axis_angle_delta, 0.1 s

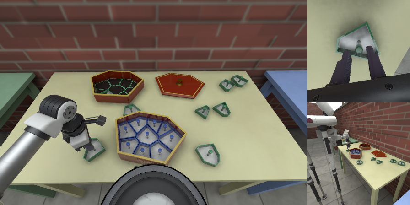R 473 251 66, 0 0 -100, -88 -47 0, 28. Base. Head 0 50. Camera 247 0 582, 65 0 -76, 0 -100 0

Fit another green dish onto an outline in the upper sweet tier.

position: 0.0 0.1 -1.8
base: 0.0 0.0 0.0
